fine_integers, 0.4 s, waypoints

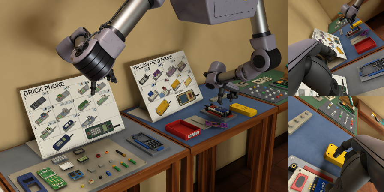R 225 -389 64, 4 0 -100, -9 -100 -1, 41, tips 16 10 117, 24 89 125, 5 43 74, -11 40 66, -27 37 59. L 320 281 293, 0 -17 -99, -18 97 -17, 96, tips 15 12 123, 26 -105 124, 5 -106 125, -16 -106 122, -40 -102 103. Base. Camera -834 987 767, 73 -58 -36, -63 -78 -3
22508,-38857,6418,-31324,1443,-604,4142,1577,964,11745,2432,8871,12486,500,4341,7419,-1128,3979,6609,-2700,3738,5917,31981,28112,29341,2756,-31004,2674,9600,1504,1204,12307,2592,-10548,12442,500,-10625,12529,-1612,-10634,12168,-3973,-10205,10317,0,0,0

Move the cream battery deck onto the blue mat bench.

24402,-35080,5488,-31290,2109,-1006,3445,1564,1345,11308,2395,8039,11509,500,4318,7466,-1151,3982,6542,-2734,3751,5896,31968,28091,29335,2757,-30997,2692,9600,1500,1198,12309,2592,-10543,12443,500,-10619,12530,-1612,-10633,12168,-3972,-10202,10319,3,-1,0
